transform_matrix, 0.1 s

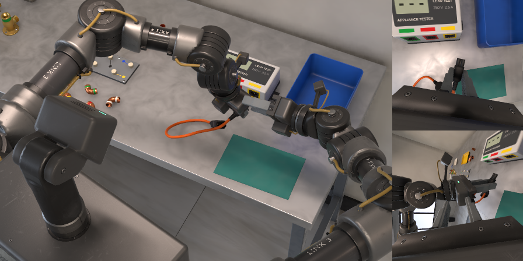R 608 25 221, -5 96 -28, 46 -22 -86, 36. L 653 95 98, 33 -6 -94, -13 -99 1, 19. Camera -153 -491 1400, 43 40 -81, 62 -78 -5
right matrix: 0.885 0.463 -0.053 0.608 0.173 -0.222 0.959 0.025 0.432 -0.858 -0.277 0.221; gripper: 0.036
left matrix: 0.935 -0.135 0.329 0.653 -0.123 -0.991 -0.056 0.095 0.334 0.012 -0.942 0.098; gripper: 0.019

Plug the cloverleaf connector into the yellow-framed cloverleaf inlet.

right matrix: 0.885 0.462 -0.053 0.609 0.173 -0.222 0.959 0.025 0.432 -0.858 -0.277 0.221
left matrix: 0.951 0.031 0.309 0.667 0.032 -0.999 0.001 0.098 0.309 0.009 -0.951 0.083; gripper: 0.000
